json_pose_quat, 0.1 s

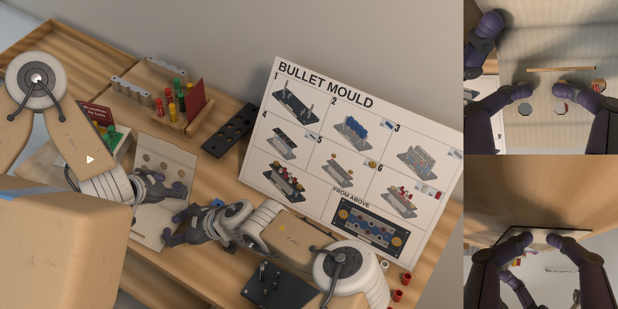R 377 134 16, -5 76 -65, -100 -7 -2, 16, tips 0 -18 146, 0 14 145. L 444 183 61, 72 5 -69, -7 100 0, 21, tips 0 21 130, 0 -17 131. Base. Camera -45 -341 1009, 51 37 -77, 56 -83 -3
{"right": {"position": [0.377, 0.134, 0.016], "rotation": [0.291, -0.667, 0.616, 0.302], "gripper": 0.016, "thumb": [0.000, -0.018, 0.146], "index": [0.000, 0.014, 0.145]}, "left": {"position": [0.444, 0.183, 0.061], "rotation": [0.395, -0.033, 0.918, 0.013], "gripper": 0.021, "thumb": [0.000, 0.021, 0.130], "index": [0.000, -0.017, 0.131]}, "base": [0.000, 0.000, 0.000]}

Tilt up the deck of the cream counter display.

{"right": {"position": [0.373, 0.132, 0.003], "rotation": [0.277, -0.670, 0.620, 0.299], "gripper": 0.000, "thumb": [0.000, -0.001, 0.139], "index": [0.000, -0.004, 0.137]}, "left": {"position": [0.445, 0.184, 0.062], "rotation": [0.396, -0.032, 0.918, 0.014], "gripper": 0.023, "thumb": [0.000, 0.023, 0.130], "index": [0.000, -0.019, 0.131]}}
